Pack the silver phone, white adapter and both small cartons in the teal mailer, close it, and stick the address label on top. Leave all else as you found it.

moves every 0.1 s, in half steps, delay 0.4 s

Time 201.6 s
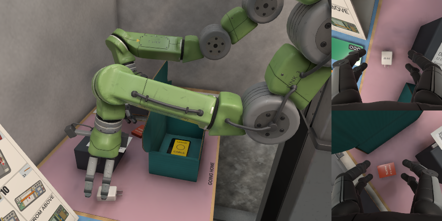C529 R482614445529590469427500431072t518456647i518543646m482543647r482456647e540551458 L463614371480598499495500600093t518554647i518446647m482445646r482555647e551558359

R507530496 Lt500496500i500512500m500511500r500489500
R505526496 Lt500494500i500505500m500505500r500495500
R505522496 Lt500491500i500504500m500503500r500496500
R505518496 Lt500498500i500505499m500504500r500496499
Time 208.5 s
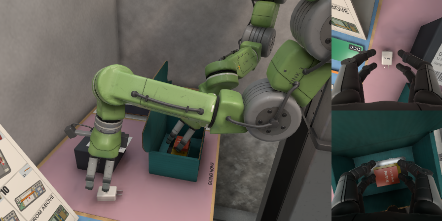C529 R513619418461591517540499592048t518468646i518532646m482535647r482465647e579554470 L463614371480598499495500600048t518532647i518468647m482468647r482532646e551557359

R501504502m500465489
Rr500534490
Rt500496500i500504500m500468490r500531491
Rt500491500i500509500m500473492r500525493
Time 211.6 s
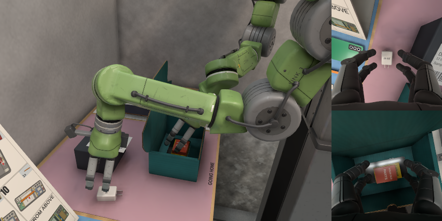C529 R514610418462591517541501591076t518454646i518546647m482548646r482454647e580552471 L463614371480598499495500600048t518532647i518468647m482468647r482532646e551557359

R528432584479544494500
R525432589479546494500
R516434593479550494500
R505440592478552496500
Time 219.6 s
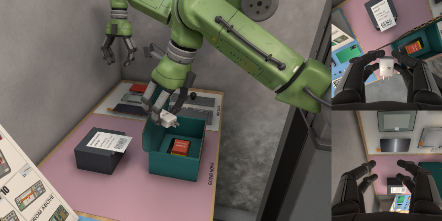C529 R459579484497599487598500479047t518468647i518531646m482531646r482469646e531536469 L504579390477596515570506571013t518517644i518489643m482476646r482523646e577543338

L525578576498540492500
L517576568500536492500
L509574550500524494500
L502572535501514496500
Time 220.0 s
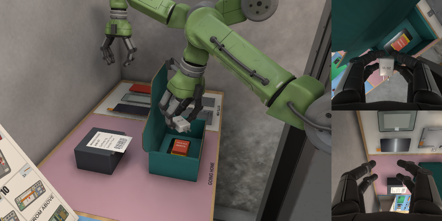C529 R458579484497599487598500479047t518468647i518531646m482531646r482469646e531536469 L511593404485597517586505551013t518517644i518489643m482476646r482523646e566549335

L500560519
L499548511502502499500
L499532504
L501516502
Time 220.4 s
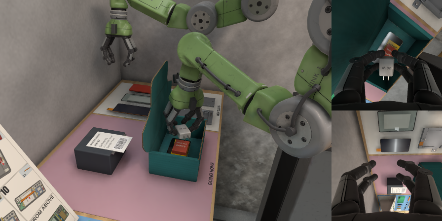C529 R458579484497599487598500479047t518468647i518531646m482531646r482469646e531536469 L514609417493598517595501531013t518517644i518489643m482476646r482523646e559554342

hold
L502502499
hold
hold
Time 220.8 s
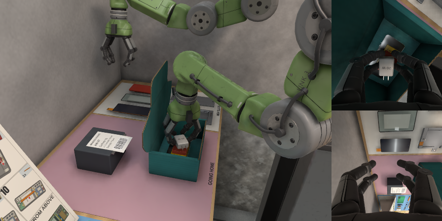C529 R458579484497599487598500479047t518468647i518531646m482531646r482469646e531536469 L514618420495598518596500529013t518517644i518489643m482476646r482523646e558555343

hold
Lt500503501i500495501m500507498r500493498
Lt500509502i500487503m500499500r500502500
Lt500513502i500481503m500493500r500507500
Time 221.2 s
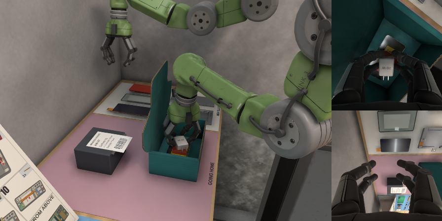C529 R458579484497599487598500479047t518468647i518531646m482531646r482469646e531536469 L514619420494598518596500529013t518517644i518489643m482476646r482523646e558555343

Lm500493500r500508500
Lt500506501i500491501m500494500
hold
Lt500501500m500499500r500501500
L502496499
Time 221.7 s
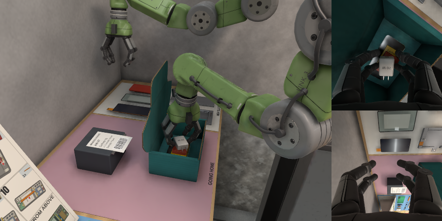C529 R458579484497599487598500479047t518468647i518531646m482531646r482469646e531536469 L514619420494598518596500529041t518529646i518472646m482471647r482529646e558555343

L503488497
L503476495
L503454491500498500500
L504430484502492501500
L504412474506476500500
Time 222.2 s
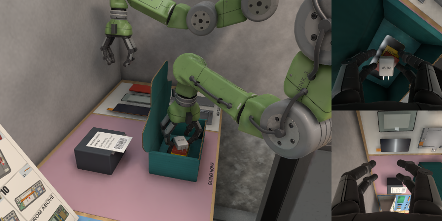C529 R458579484497599487598500479047t518468647i518531646m482531646r482469646e531536469 L514618420495598518596500529047t518532647i518469647m482468647r482532646e559555343

L502400466512460498500
L497394461516446497500
L489392457520434496500
L481392458523426493500e539488497
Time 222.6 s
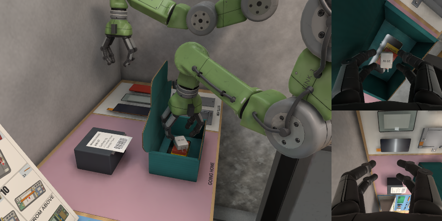C529 R458579484497599487598500479047t518468647i518531646m482531646r482469646e531536469 L514606417493598519594500534047t518532647i518469647m482468647r482532646e561552340

L474394458526424488500e537494518
L466400458528422483500e533494538
L458408458528420483500e521494554
L442426461527418479500e494504569
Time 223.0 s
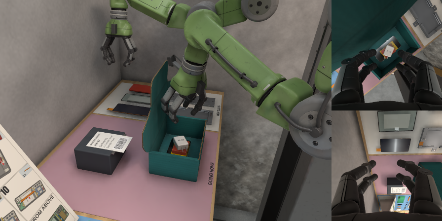C529 R458579484497599487598500479047t518468647i518531646m482531646r482469646e531536469 L513584409486595528572491569047t518532646i518469647m482468647r482532646e570548335

L425448467526420477500
L407476470522424477500
L397502471515428474500
L392524475509434474500
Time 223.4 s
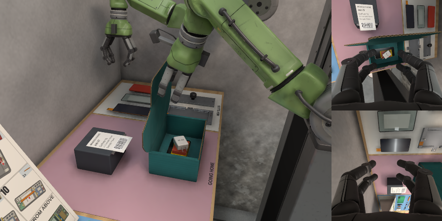C529 R458579484497599487598500479047t518468647i518531646m482531646r482469646e531536469 L504563400478590537521467592047t518532646i518469647m482468647r482532646e574547346

L392536475504440474500
L394542474501446475500
L396544475498448473500
L396544475495448470500
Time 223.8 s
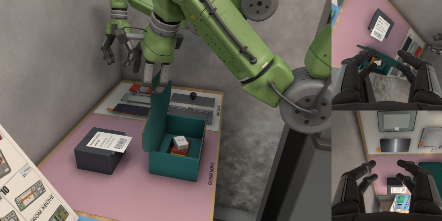C529 R458579484497599487598500479047t518468647i518531646m482531646r482469646e531535469 L484560394474589537463456582047t518532646i518469647m482468647r482532646e557550357

L396544473493448469500
L396542473489450466500
L404534473488454466500
Re498502501 L427524479487464472500e407456510
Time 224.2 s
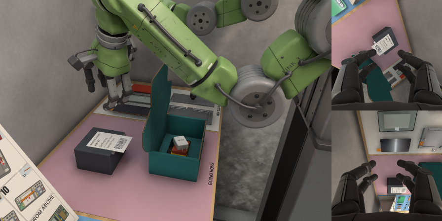C529 R458579484497599487598500479047t518468647i518531646m482531646r482469646e532536469 L461569389481594528426467559047t518532646i518469647m482468647r482532646e535550362

Re498504501 L454514487490476482500e437462507
L482506495493488492500
L499500498498496499500
L504498501
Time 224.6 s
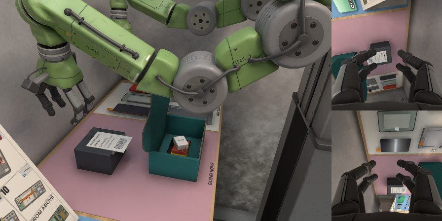C529 R458579484497599487598500479047t518468647i518531646m482531646r482469646e532536468 L439577383498599517405493530047t518532646i518469647m482468647r482532646e510542364

hold
B499500500
B493500500
B481501500
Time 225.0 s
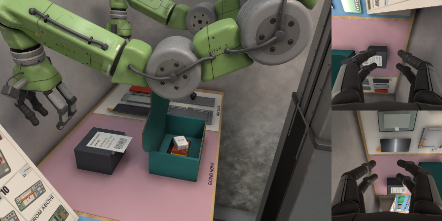C529 R458579484497599487598500479047t518468647i518531646m482531646r482469646e532536468 L435579381504599514402501522047t518532646i518469647m482468647r482532646e507539364

B466501499
B454502499
B445502499
B440503499
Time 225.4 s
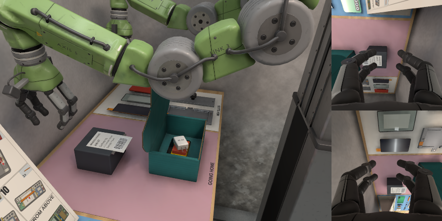C529 R459580483497599487598500479047t518468647i518531646m482531646r482469646e535536468 L436579381504599514402501522047t518532646i518469647m482468647r482532646e510539363

B438502499
B440502499
B446502499
B455502499
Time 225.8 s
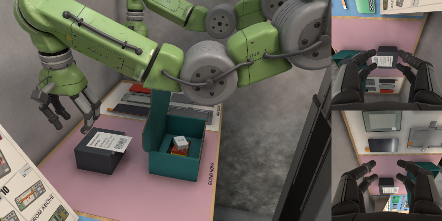C529 R481579478497599487598500478047t518468647i518531646m482531646r482469646e557536462 L457579376503599514402500522047t518532646i518469647m482468647r482532646e532539358

B466501499
B480501499
hold
hold
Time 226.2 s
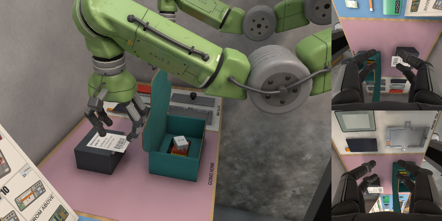C529 R505579472497599487598500478047t518468647i518531646m482531646r482469646e579536456 L481579370503599514403500522047t518532646i518469647m482468647r482532646e554539352

hold
hold
hold
hold
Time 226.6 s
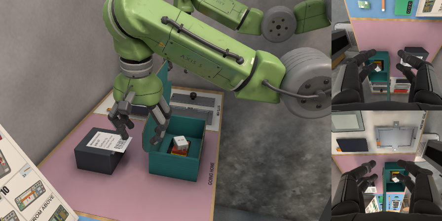C529 R513578470496599487597501478047t518468647i518531646m482531646r482469646e584536455 L489578368503599514403500523047t518532646i518469647m482468647r482532646e559539351

hold
hold
hold
hold
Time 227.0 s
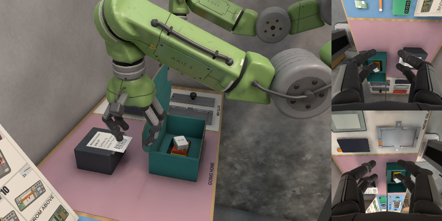C529 R511579471497599487598500478047t518468647i518531646m482531646r482469646e585536455 L487579369503599514403500523047t518532646i518469647m482468647r482532646e559539351

R492502494t500505499i500497500m500497500r500504500 L499504509t500496500i500504500m500504500r500497500
R488504483t500506499i500496500m500495500r500505500 L500504519t500495500i500505500m500505500r500496500
R486510469499498498500t500506499 L503510530500500500500t500495500i500505500m500505500r500496500
R483516459t500504500i500496500m500495500r500505500 L505516543t500495500i500505500m500505500r500496500
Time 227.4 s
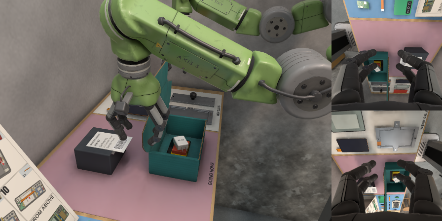C529 R511579471497599487598500478047t518468647i518531646m482531646r482469646e584536455 L487579369503599514403500523047t518532646i518469647m482468647r482532646e559539351

R483520453t500504500i500496500m500496500r500505500 L509520550t500495500i500505500m500505500r500496500
R489524449t500504500i500496500m500496500r500505500 L511522549500500500500t500495500i500505500m500505500r500496500
R492522452t500504500i500496500m500496500r500505500 L512522546t500495500i500505500m500505500r500496500
R494518460t500504500i500496500m500496500r500505500 L512518540t500495500i500505500m500505500r500496500
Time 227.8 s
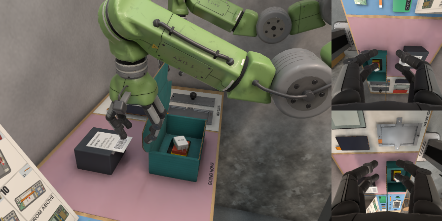C529 R508581465498599487598499479036t518475646i518527646m482526646r482474646e582537453 L487582375504599514403501523035t518526646i518474647m482474646r482527646e558541353

R498512471t500504500i500496500m500496500r500505500 L511512528t500495500i500505500m500505500r500496500
R500506485t500504500i500496500m500496500r500505500 L507504515t500495500i500505500m500505500r500496500
R502500493t500504500i500496500m500496500r500505500 Lt500495500i500505500m500505500r500496500
Rt500504500i500496500m500496500r500505500 Lt500495500i500505500m500505500r500496500
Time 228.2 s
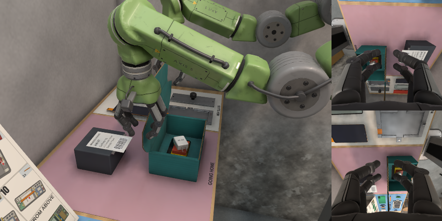C529 R505586455498599487598499479026t518480646i518522646m482521646r482480646e581539449 L489587385504599513403501523023t518519646i518480647m482480647r482523646e559543357

R504498499500504500500t500504500i500496500m500496500r500505500 L504500499500496500500t500495500i500505500m500505500r500496500
R506500498500510500500t500504500i500496500m500496500r500505500 L506500500500488500500t500495500i500505500m500505500r500496500
R511500496500524500500t500504500i500496500m500496500r500505500 L510498499500476500500t500495500i500505500m500505500r500496500
R515498493501540502500t500504500i500496500m500496500r500505500 L516498499500462500500t500495500i500505500m500505500r500496500
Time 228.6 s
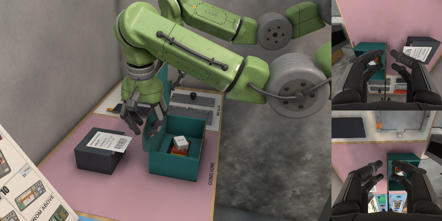C529 R505587453498599486598499479017t518485646i518518646m482517646r482485646e581540449 L490587387504599513403501523012t518513646i518485647m482485647r482519646e560543358

R519498492501552502500t500504500i500496500m500496500r500505500 L521498500500450500500t500501500i500505500m500501500r500496501
R522498489500556500500t500499500i500496500m500496500r500504500 L523498501501444502500t500501499i500501499r500496500
R519498488500558500500i500496500m500500501 L524500503500440500500i500500499r500495500
R517500486500560500500i500496501m500500499r500501500 L521500506500440500500r500495500
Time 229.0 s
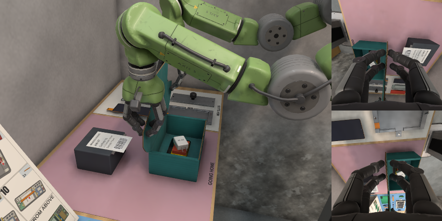C529 R506587452495599487592500462007t518490646i518513646m482512646r482492647e584542448 L491587387502599514400501505001t518508647i518491647m482489647r482513646e562545357

R516500483500560500500i500496500 L519498509500440500500t500497499m500502499r500495500
R513500481498560501500i500495500m500499499 L520498511500440500500t500496498i500502499m500506498r500498499
R513500479498560501500t500507497i500495497m500492497r500507496 L521498513501440502500t500491496i500508496m500512495r500493496
R512500478499560502500t500511496i500490495m500486495r500513494 L521500514502440501500t500487494i500514493m500518492r500488493
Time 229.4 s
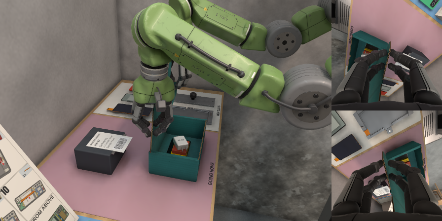C529 R510587450490599491568500427007t518486648i518509647m482512647r482494647e590546446 L495587387495599513407500463004t519513648i518493646m482488648r482508647e568549356

R512500478499560504500t500514494i500488493m500483493r500518491 L519500513503440503500t500486494i500514494m500518492r500486493
R511500476500560506500t500512495r500518491 L519500515504440505500t500488495r500486493
R513502475499558511500r500519490 L522502516505442509500m500515493
R517506474498554515500i500488494r500518491 L526506515509444514500r500486493
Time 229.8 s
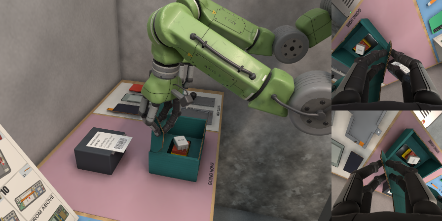C529 R512587447486599495535500406000t519487647i518504645m482510646r482495647e594549444 L499587390489599510428499431000t519511647i518496645m482490647r482505646e573552357

R525512473499546525500m500486494 L533512511511452524500
R532520475502536535500 L539518505514464533500
R539530478506522546500 L544528499515478543500
R542538481508510554500 L544538495516490552500
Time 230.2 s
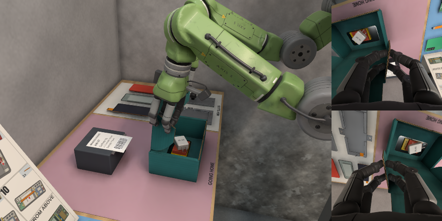C529 R514588443479598503491501400000t519489646i518503645m482508646r482495647e601553441 L502588392481598506464499407000t519510646i518496645m482492646r482506646e580556356

R541546485511502557500 L544544493516498558500
R538552488514500559500 L539550492514500560500
R531554491513498557500 L531552493514502559500
R525552492512494553500 L525550494512504553500i500513493m500513494r500484492
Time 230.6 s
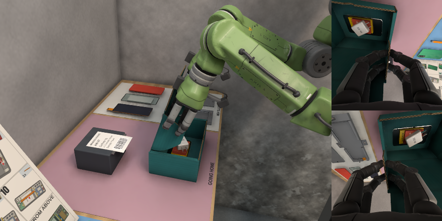C529 R520592439454588513468498405000t519489646i518503645m482508646r482494647e626559442 L510592393454588508487503401000t519510646i518496645m482493646r482507646e602561344

R519544492510494541500 L520540498508506541500
R510532493508494525500 L513530502504504528500
R505518494504496513500 L507516504502502514500r500486493
Rt500509496i500487493m500488495r500519490 L503504503
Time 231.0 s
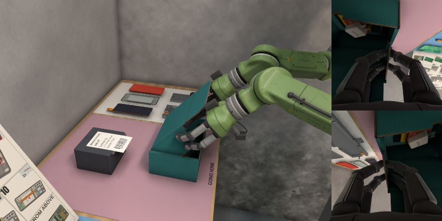C529 R527601438423560521469494405000t519490646i518504645m482508646r482495647e648557452 L516601391422561515486507401000t519510647i518496645m482492646r482506645e619558326

Lm500511495r500484492
hold
Rt500507497i500490495m500491496r500515493 Lt500491496i500510495m500508496r500487494
Rt500502499i500497499m500497499r500505498 Lt500497499i500504498m500503499r500496498
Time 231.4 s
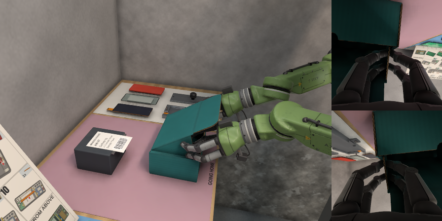C529 R529605437413545521472492404000t519490646i518504645m482508646r482494647e650556455 L518606391413546518484508402000t518510647i518496645m482493646r482507646e619557322

R501504498t500499500i500501500m500501500r500499500 L502500501t500501500i500499500m500499500r500501500
R505502496t500499500i500501500r500499500 L506498500t500501500i500499500m500499500r500501500
R511498496t500499500i500502500m500502500r500499500 L510496499t500502500i500498500m500498500r500501500
R523490493t500498500i500503500m500503500r500499500 L522490495t500502500i500498500m500497500r500501500
R535482491501498498500t500495499i500508500m500506500r500494499 L538480493498502501500t500505499i500492500m500493500r500505499
R544476495510494493500t500488499i500515501m500511500r500485498 L555468489488504502500t501511499i500486501m500487500r500512499
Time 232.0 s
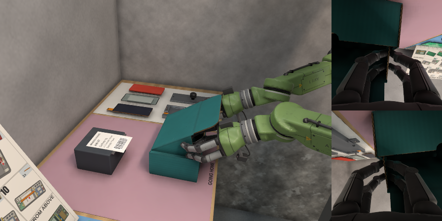C529 R529605437413545521473492404001t518488647i518505645m482509646r482492648e651556455 L519605391413546518483508402001t518512647i518495645m482492646r482510646e620557321

R544474501521488487500t500485499i500519501m500516500r500481498 L564456489475506501500t501515499i500481501m500483500r500519499
R531478512537478476500t500490500i500515501r500486499 L564444491456514499500t500513500i500482501m500484500r500517500
R517484522548470466500t500497501r500493501 L561436494438520496500t500507500r500510500
R507484531555464460500 L549434504431528492500m500494500
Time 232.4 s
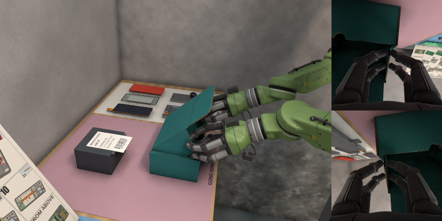C529 R535603436414546521474494404011t518483646i518510645m482513646r482488647e654554461 L525602390413546518482506402010t518516647i518490645m482488646r482514646e619554314

R500480535555456460500i500502500 L533432513431536488500i500497500
R495476537550452459500r500501500 L512436526435542484500
R491470538547450461500 L497440532440546483500
R487468540541448462500m500501501 L485444538446548481500
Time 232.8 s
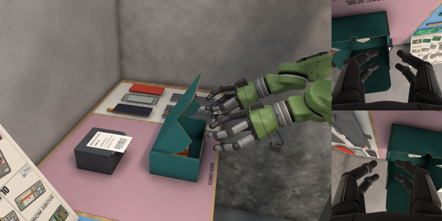C529 R541599439420557521493526404039t518471647i518527646m482527646r482472646e659551459 L538590388416553511471472409044t518531646i518471646m482471646r482531646e610552307

R483468539537446464500 L474448544450550482500
R476470539535440464500 L465448548452556481500
R470474538533434463500 L459448550452562479500
R467480537529430464500 L458456548459558481500
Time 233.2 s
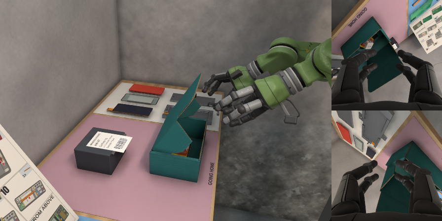C529 R540593447432572518536553423040t518472647i518528646m482527646r482472647e657552446 L541577393426567509441443443046t518531646i518469646m482469646r482532646e610555319

R464484534527428467500 L458470542468550485500
R465488530522426468500 L469486528478536490500
R466490525518424469500 L481498514488520495500
R467490523515422474500 L493504504495508497500
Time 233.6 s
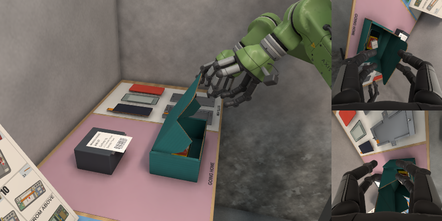C529 R535588455447584509577552463040t518472647i518528646m482529647r482472647e639555439 L534567404441580512419442494046t518531646i518469646m482469646r482532646e602556343

R469492520512420478500
R469494520506422479500
R469496520502426480500
R474496516500438485500
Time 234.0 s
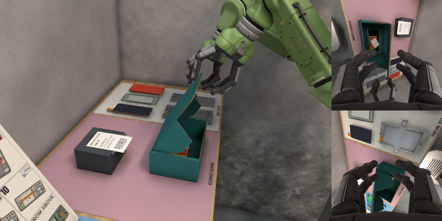C529 R527586462468595497591532525040t518472647i518528646m482529647r482472647e617553443 L527565409450586512416449520046t518531646i518469646m482469646r482532646e597554350

R483498512500456492500
R492498507501474496500
hold
hold
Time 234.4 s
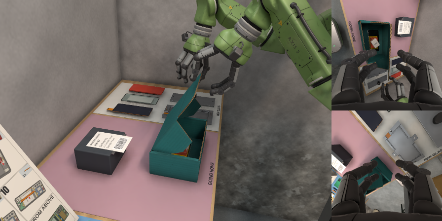C529 R521585466486598486570520569040t518472647i518528646m482529647r482472647e599545450 L528565409450586512416449520046t518531646i518469646m482469646r482532646e597554350

hold
R501500498
hold
hold
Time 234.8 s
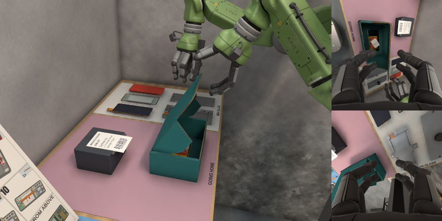C529 R519585467490598485562518577040t518472647i518528646m482529647r482472647e596543451 L528565409450586512416449520046t518531646i518469646m482469646r482532646e597554350

R499500498
hold
hold
R501498496500498500500 L499498498
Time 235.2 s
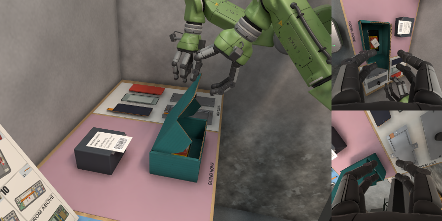C529 R519585466490598485562518577040t518472647i518528646m482529647r482472647e596543451 L528565409450586512416449520046t518531646i518469646m482469646r482532646e597554350

R491506486502494501500t500494500i500506500m500505500r500494500 L496500499t500496500i500505500m500504500r500496500
R478514469504488501500t500489500i500511500m500511500r500489500 L492502500499500498500
R460528445506480500500t500484500i500516500m500516500r500484500 L486508502499500496500t500496500m500504500
R444538425511472501500t500483500i500518500m500518500r500482500 L484514501499498496500t500496500i500505500m500504500r500496500
